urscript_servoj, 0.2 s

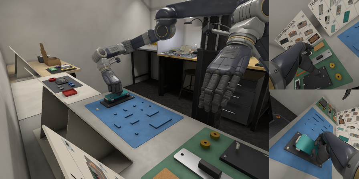R joints 69 70 -91 87 106 -77 -76, 427 -252 36, 0 1 -100, 0 100 1, 4, tips 17 33 105, 18 61 106, 6 44 74, -10 40 66, -21 39 60. L joints 59 55 -48 123 48 -110 27, 429 268 193, 0 0 -100, -100 0 0, 96, tips 15 12 123, 21 -106 124, 4 -106 125, -13 -107 122, -28 -104 102. Torso joints 530. Base. Camera 836 436 386, -57 -73 -38, -77 63 -5
servoj([1.2066, 1.2224, -1.5925, 1.5209, 1.8550, -1.3411, -1.3307]) # right
rq_move(244) # right
set_thumb([0.017, 0.033, 0.105]) # right
set_index([0.018, 0.061, 0.106]) # right
set_middle([0.006, 0.044, 0.074]) # right
set_ring([-0.010, 0.040, 0.066]) # right
set_little([-0.021, 0.039, 0.060]) # right
servoj([1.0291, 0.9538, -0.8324, 2.1476, 0.8326, -1.9140, 0.4642]) # left
rq_move(0) # left
set_thumb([0.015, 0.012, 0.123]) # left
set_index([0.021, -0.106, 0.124]) # left
set_middle([0.004, -0.106, 0.125]) # left
set_ring([-0.013, -0.107, 0.122]) # left
set_little([-0.028, -0.104, 0.102]) # left
set_torso([0.530])
set_base([0.000, 0.000, 0.0000])

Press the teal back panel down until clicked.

servoj([1.2019, 1.2067, -1.6055, 1.5043, 1.8409, -1.3337, -1.3443]) # right
rq_move(240) # right
set_thumb([0.017, 0.032, 0.107]) # right
set_index([0.017, 0.061, 0.108]) # right
set_ring([-0.011, 0.040, 0.066]) # right
servoj([1.0244, 0.9573, -0.8328, 2.1416, 0.8319, -1.9133, 0.4658]) # left
set_base([0.000, 0.000, 0.0001])
